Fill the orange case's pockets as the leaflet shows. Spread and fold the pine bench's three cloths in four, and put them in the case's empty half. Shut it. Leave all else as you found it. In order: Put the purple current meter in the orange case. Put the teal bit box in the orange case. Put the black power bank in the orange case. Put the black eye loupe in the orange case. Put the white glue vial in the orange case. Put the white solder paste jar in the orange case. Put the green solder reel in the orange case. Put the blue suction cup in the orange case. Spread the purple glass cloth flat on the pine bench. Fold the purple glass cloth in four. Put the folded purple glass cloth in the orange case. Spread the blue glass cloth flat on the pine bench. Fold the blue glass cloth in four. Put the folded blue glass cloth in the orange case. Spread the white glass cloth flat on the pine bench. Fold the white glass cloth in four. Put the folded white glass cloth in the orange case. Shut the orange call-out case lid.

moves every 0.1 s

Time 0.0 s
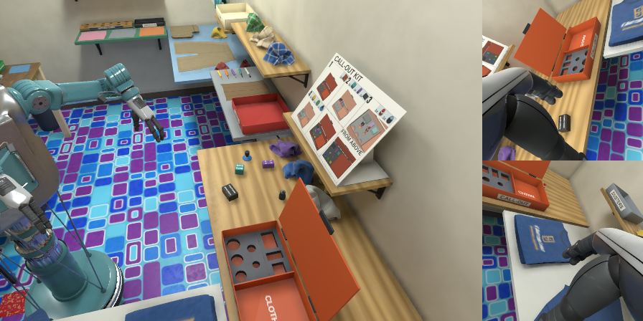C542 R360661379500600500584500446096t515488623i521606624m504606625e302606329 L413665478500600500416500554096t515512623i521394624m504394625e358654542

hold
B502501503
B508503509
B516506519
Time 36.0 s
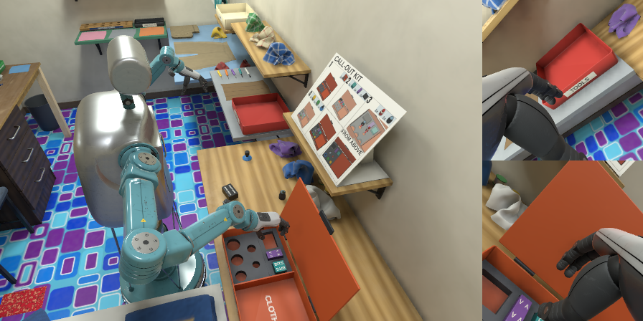C542 R524713404519598505594480527051t515514624i521580625m504580626e445647341 L440687597500600500406500466096t515512623i521394624m504394625e364687591

R484505543498496504500i500502500m500502500
R484504544499496504500t500498500i500502500m500502500
R485504544499496504500t500498500i500503500m500502500
R485504544499496505500t500498500m500502500
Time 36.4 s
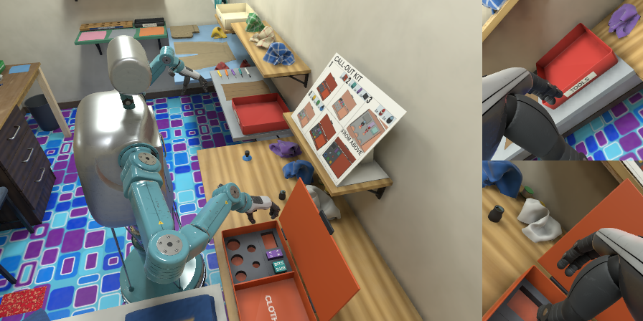C542 R517715422513599504594486532056t515512624i521583625m504582626e457654345 L440687597500600500406500466096t515512623i521394624m504394625e364687591

R484505544499496505500t500497500i500502500m500503500
R483505543498495504500
R482506542498495504500t500498500i500502500m500502500e533520526
R481508542499496503500e532520529
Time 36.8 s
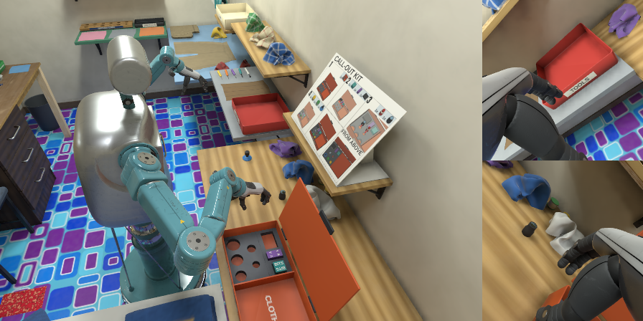C542 R510717439507600502592493538061t515509624i521585625m504585625e470664355 L440687597500600500406500466096t515512623i521394624m504394625e364687591

R480509541499496502500e530521533
R478510540499496502500t500499500m500501500
R478510540499496502500
R477512539499496502500
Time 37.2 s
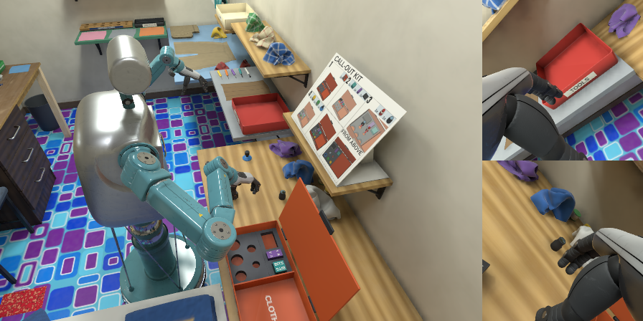C542 R501721456504600501590496544062t515508624i521585625m504586625e482673369 L440687597500600500406500466096t515512623i521394624m504394625e364687591

R477512539499496502500
R477512539500496502500t500499500i500501500e516520543
R477513538500496502500
R479515536499496502500
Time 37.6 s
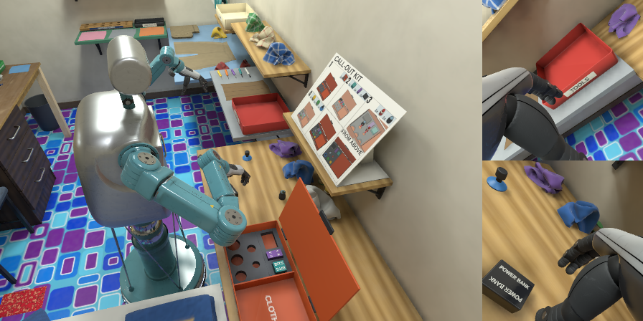C542 R492727472501600500587499549063t515508625i521586625m504586625e489682387 L440687597500600500406500466096t515512623i521394624m504394625e364687591

R483519527
R489522518
R494523509
R496523504
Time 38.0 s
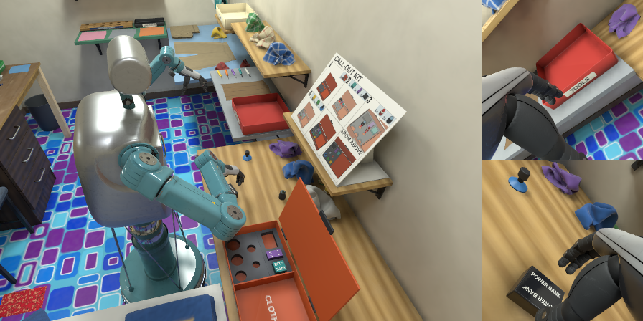C542 R487736479500600500587500550063t515508625i521586625m504586625e489689397 L440687597500600500406500466096t515512623i521394624m504394625e364687591

R498522502e496507500
R498519502
R499513501
R500508500
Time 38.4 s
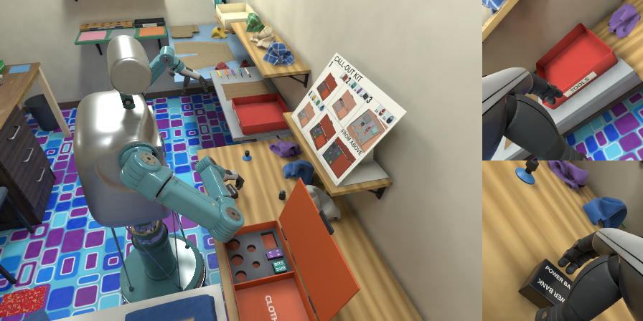C542 R487743480500600500587500550063t515508625i521586625m504586625e487692397 L440687597500600500406500466096t515512623i521394624m504394625e364687591

R500504500
hold
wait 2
Rt500504500i500494500m500495500
hold
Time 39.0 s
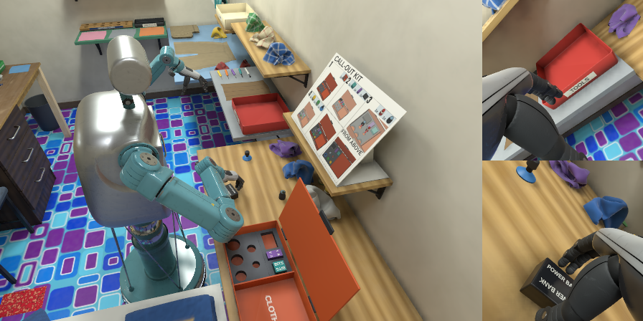C542 R487744480500600500587500550062t515508625i521585625m504585625e487693397 L440687597500600500406500466096t515512623i521394624m504394625e364687591

Rt500505500i500494500m500495500
Rt500504500i500495500m500495500
Rt500504500i500495500m500495500
Rt500504500i500495500m500495500
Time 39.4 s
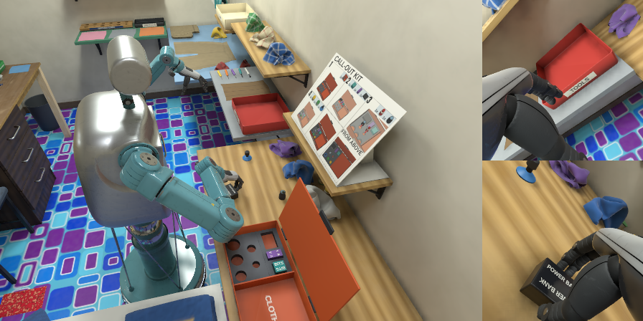C542 R487744480500600500587500550049t515513625i521577625m504578626e487693397 L440687597500600500406500466096t515512623i521394624m504394625e364687591

Rt500504500i500496500m500495500
Rt500504500i500496500m500495500
Rt500499500i500501500m500494500
Rt500504499i500498500m500499499
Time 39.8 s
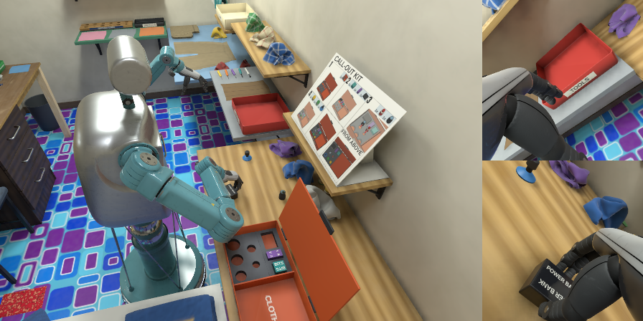C542 R487744480500600500587500550044t515515625i521574625m504573626e487693397 L440687597500600500406500466096t515512623i521394624m504394625e364687591

Rt501510499i500495500m500498499
Rt501516498i500492499m500498499
Rt501514498m500496499
Rt500514497i500491498m500494498
hold
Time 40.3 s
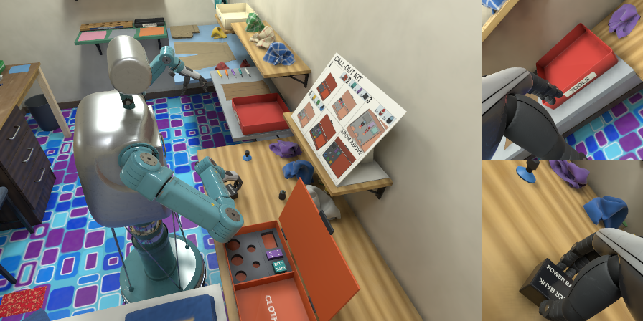C542 R487744480500600500587500550041t515517624i521573625m504574625e487693397 L440687597500600500406500466096t515512623i521394624m504394625e364687591

Rt500514498
Rt501514498
R500499500
R500495500
R501489500
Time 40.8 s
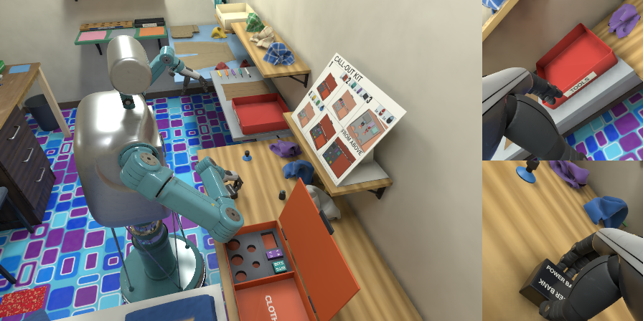C542 R487743480500600500587500550041t515517624i521573625m504573625e487693397 L440687597500600500406500466096t515512623i521394624m504394625e364687591

R502479500
R504471498
R511470489500500499500
R519473478501502499500e504478475
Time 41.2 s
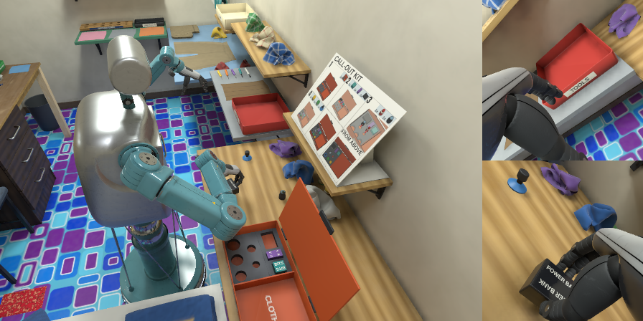C542 R489733478501600500587500550041t515517624i521573625m504573625e489688395 L440687597500600500406500466096t515512623i521394624m504394625e364687591

R525478470501503498500e500475464 L500500499
R528482465501503498500
R529485463501503498500
R529486462501504498500
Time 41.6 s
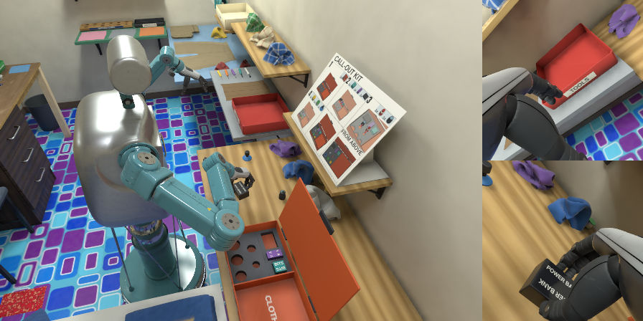C542 R500725464503600502589496546041t515517624i521573625m504573625e487678379 L440687597500600500406500466096t515512623i521394624m504394625e364687591

R528488461501504497500
R526490459501505496500
R523493457502506495500
R521496455502507494500
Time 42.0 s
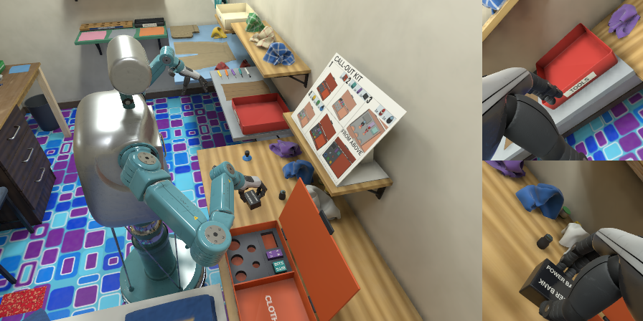C542 R511721447509600503591491540041t515517624i521573625m504573625e477670362 L440687597500600500406500466096t515512623i521394624m504394625e364687591

R519497454502508493500
R518499454502508493500
R517500454502508494500
R517501455502508494500
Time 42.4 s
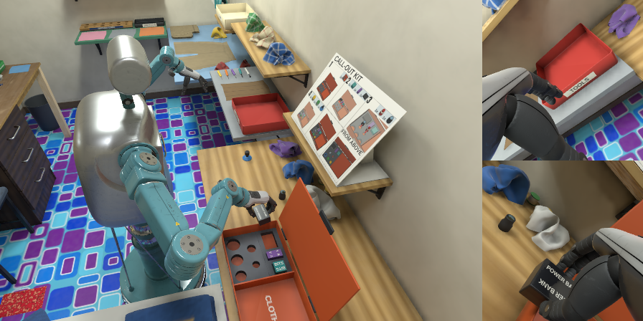C542 R519720428518598505594481529041t515517624i521573625m504573625e464662350 L440687597500600500406500466096t515512623i521394624m504394625e364687591

R514509464502507495500
R510518475501505496500
R506523487
R503525495
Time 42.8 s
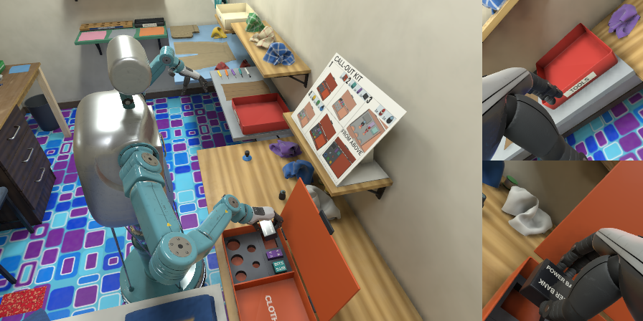C542 R524726417524597505594475522041t515517624i521573625m504573625e459659347 L440687597500600500406500466096t515512623i521394624m504394625e364687591

R502523500
R501520501
R500514501
R500508500
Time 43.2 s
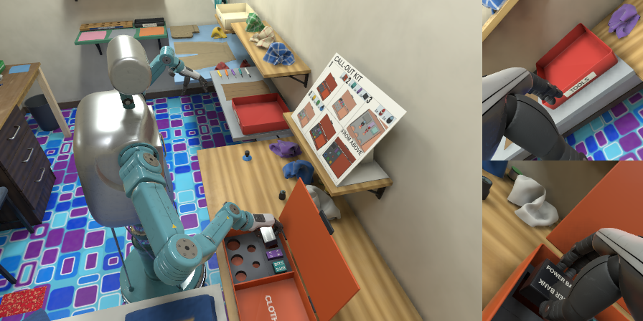C542 R524735417524597505594475521041t515517624i521573625m504573625e461663349 L440687597500600500406500466096t515512623i521394624m504394625e364687591

R500503500
R500501500
hold
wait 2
R501500500501500500500
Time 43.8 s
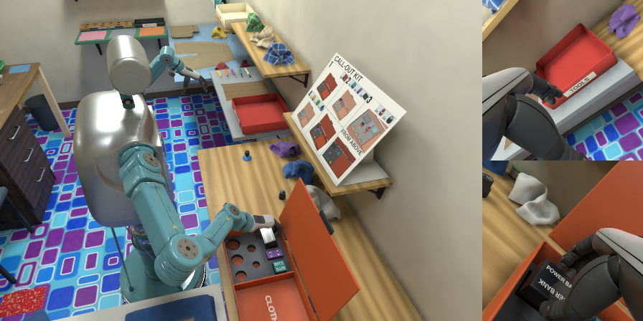C542 R524736417524597505594475522041t515517624i521573625m504573625e462663349 L440687597500600500406500466096t515512623i521394624m504394625e364687591

R501501500
R501502500
R500503500
R500504500
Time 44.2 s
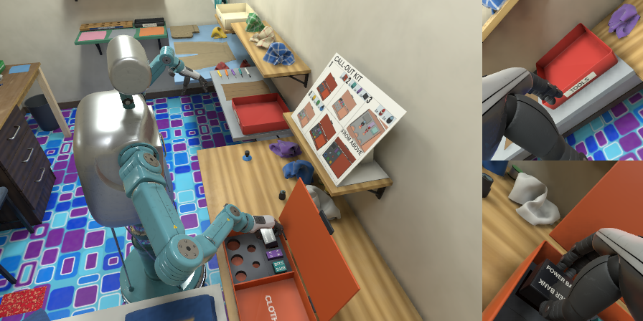C542 R525737417524597506594475521041t515517624i521573625m504573625e462664349 L440687597500600500406500466096t515512623i521394624m504394625e364687591

R500504500
R500504500
R500504500
R500504500
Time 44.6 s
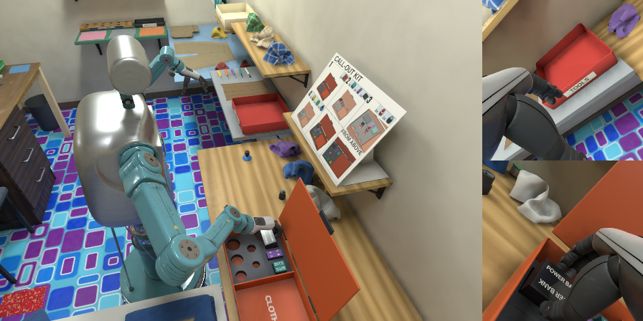C542 R525739417524597506594475521041t515517624i521573625m504573625e462665349 L440687597500600500406500466096t515512623i521394624m504394625e364687591

R500503500
hold
hold
R500500500
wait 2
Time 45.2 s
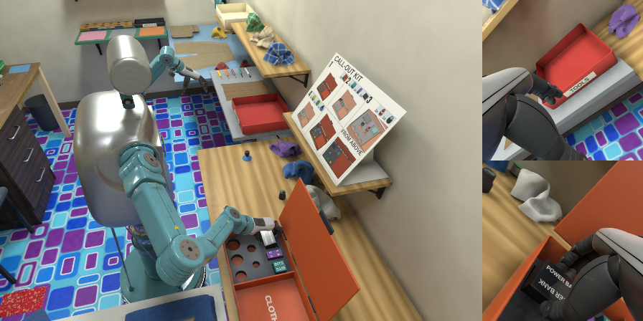C542 R525739417524597506594475521041t515517624i521573625m504573625e462665349 L440687597500600500406500466096t515512623i521394624m504394625e364687591

R500500500t501507499i499496499m500498500
R499500500t501500500i500499500m500499500
Rt500499500i500501500m500501500
Rt500499500i500502500m500502500
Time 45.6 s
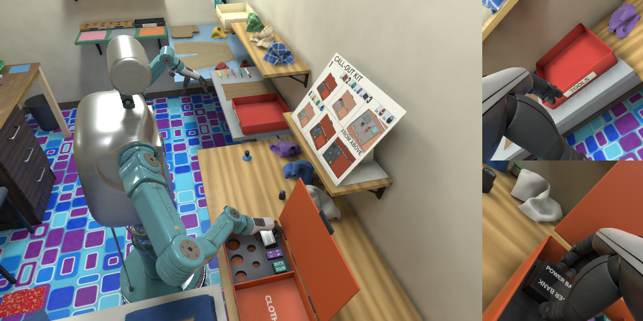C542 R525740417524597506594475521044t515515624i521574625m504574625e462665349 L440687597500600500406500466096t515512623i521394624m504394625e364687591

Rt500498500i500502500m500503500
Rt500498500i500503500m500503500
Rt500497500i500503500m500505500
hold
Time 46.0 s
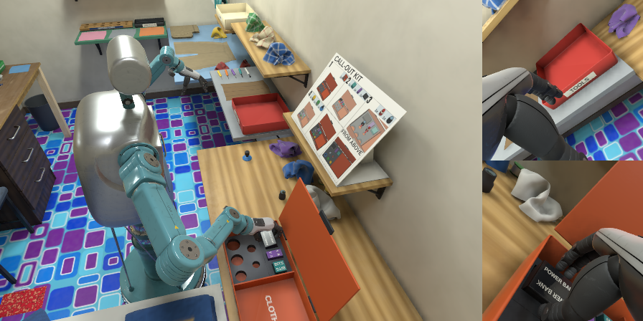C542 R524740417524597506595475521049t515513624i521578625m504576625e462665349 L440687597500600500406500466096t515512623i521394624m504394625e364687591

Rt500499500m500505500
R501498500m500505500
R500495500
R498489499m500505500
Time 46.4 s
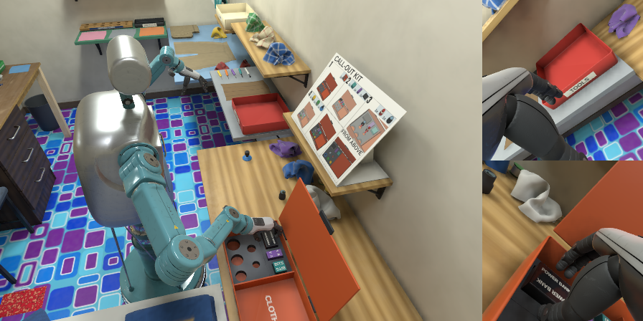C542 R524738417524597506594475521051t515512624i521578625m504579625e462665349 L440687597500600500406500466096t515512623i521394624m504394625e364687591

R496482499
R495478499i500501500
R494476499t500501500i500502500m500499500
R495477505500499501500i500501500m500498500
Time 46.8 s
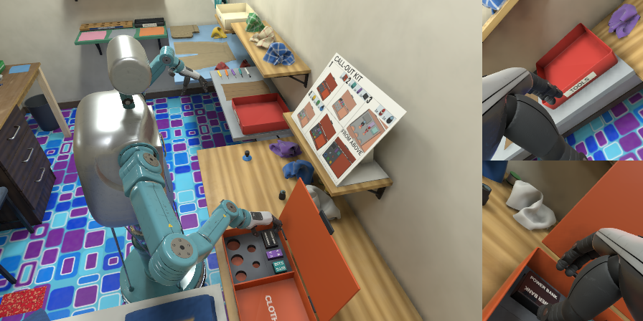C542 R522729416524597506594475521053t515512624i521579625m504581625e459660347 L440687597500600500406500466096t515512623i521394624m504394625e364687591

R496478515499497502500t500501500
R499483528498494504500t500502500i500499500m501500500
R502489540498491506500t500506500i500496500m500499500e526512517
R505495547498490508500t500502500i500499500e534516525
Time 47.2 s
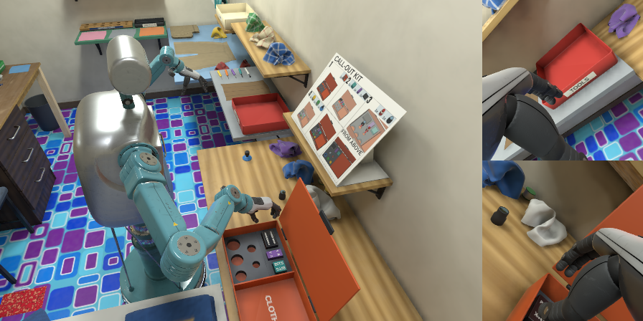C542 R522723429517598506593482531048t515516624i521577625m504580625e464662350 L440687597500600500406500466096t515512623i521394624m504394625e364687591

R507497549497490508500t500505500i500497500m500497500
R510500548497490507500t500499500i500501500m500498500
R515502546498491505500
R520504544498493504500t500499500i500501500
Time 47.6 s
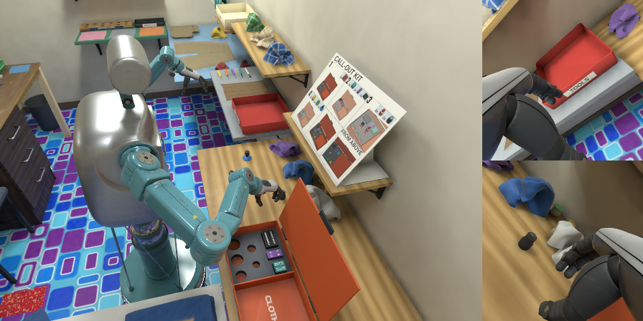C542 R526723449507600503590492544047t515516624i521578625m504578625e479669364 L440687597500600500406500466096t515512623i521394624m504394625e364687591

R524507542498495503500
R527509540499495503500i500499500m500499500
R528510539499494503500e522506541
R527511537499495502500e519504540
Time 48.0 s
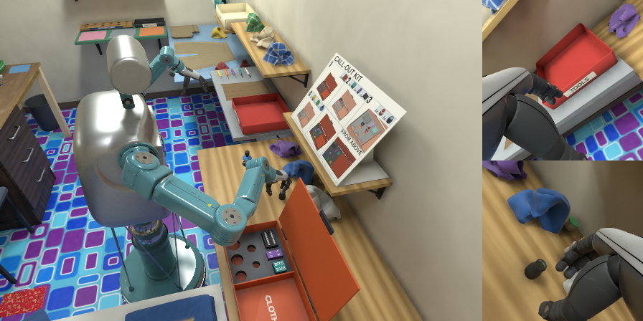C542 R537727465502600501586498551046t515516624i521577625m504577625e490673381 L440687597500600500406500466096t515512623i521394624m504394625e364687591

R525515533499495501500
R519520524499497501500
R511523514
R505523506
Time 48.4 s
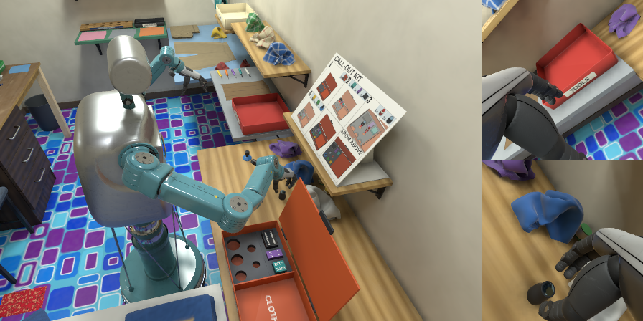C542 R544735474500600500584500554046t515516624i521577625m504577625e494677394 L440687597500600500406500466096t515512623i521394624m504394625e364687591

R502522502
R501517501
R501512501
R501506500
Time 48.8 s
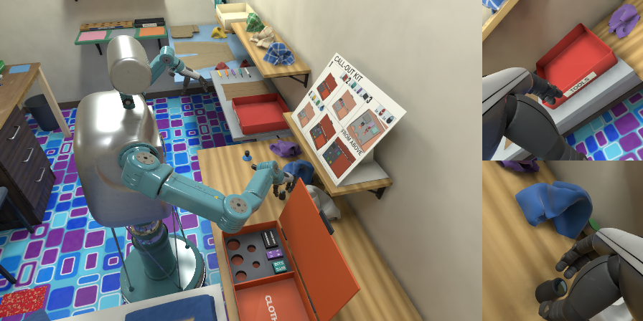C542 R544742475500600500584500554046t515516624i521577625m504577625e493680396 L440687597500600500406500466096t515512623i521394624m504394625e364687591

hold
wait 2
Rt500503500i500497500m500498500
Rt500505500i500495500m500495500
Ri500495500
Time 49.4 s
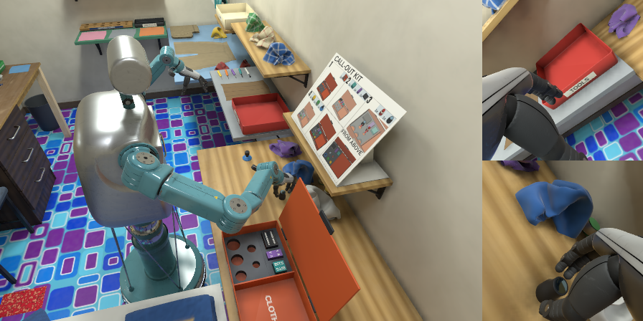C542 R545742475500600500584500554041t515518624i521574625m504575625e493680396 L440687597500600500406500466096t515512623i521394624m504394625e364687591

Rt500504500i500495500m500495500
Rt500504500i500495500m500495500
Rt500504500i500495500m500495500
Rt500504500i500495500m500495500
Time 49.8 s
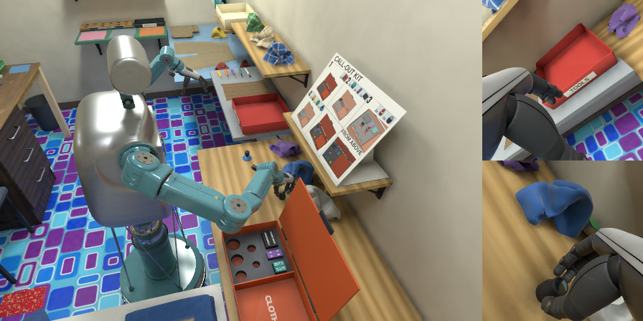C542 R545742475500600500584500554030t515523624i521568625m504569625e493680396 L440687597500600500406500466096t515512623i521394624m504394625e364687591

Rt500504500i500495500m500495500
Rt500504500i500495500m500495500
Rt500505500i500495500m500495500
Rt500505500i500495500m500495500
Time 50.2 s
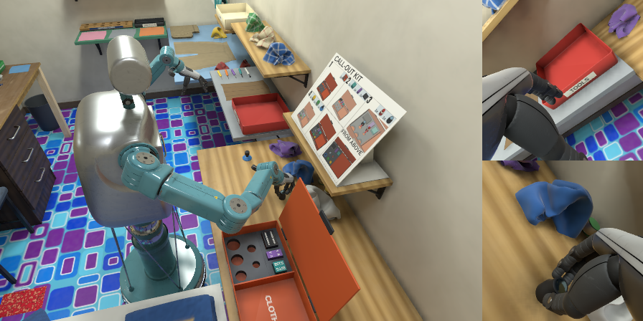C542 R545742475500600500584500554021t515527625i521563626m504563625e493680396 L440687597500600500406500466096t515512623i521394624m504394625e364687591

Rt500501500i500499500m500499500
Rt500506498i500497498m500499499
Rt501511497i499494498m500498499
Rt501513496i499492497m500497498
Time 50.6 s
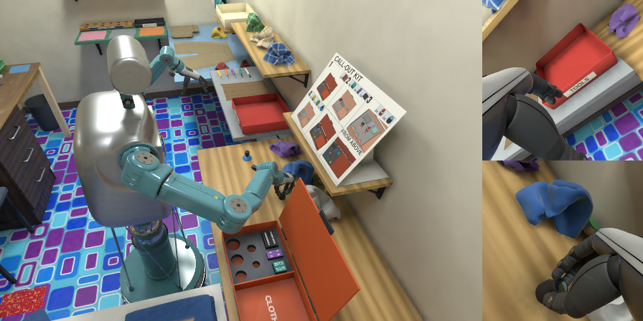C542 R545742475500600500584500554019t515528624i521562625m504562625e493680396 L440687597500600500406500466096t515512623i521394624m504394625e364687591

Rt501512497
Rt501512497i500491497m500495498
hold
Ri500492498
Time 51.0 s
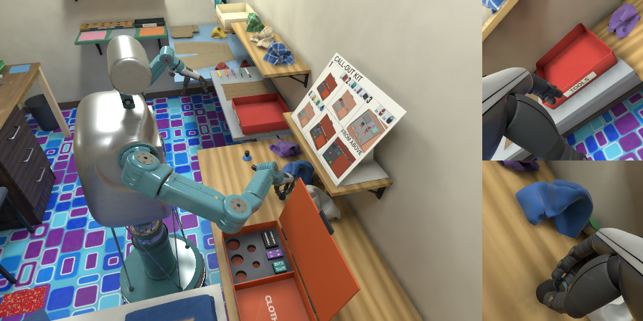C542 R545742475500600500584500554018t515529624i521562625m504562625e493680396 L440687597500600500406500466096t515512623i521394624m504394625e364687591

hold
R500497500
R499493500
R499486500
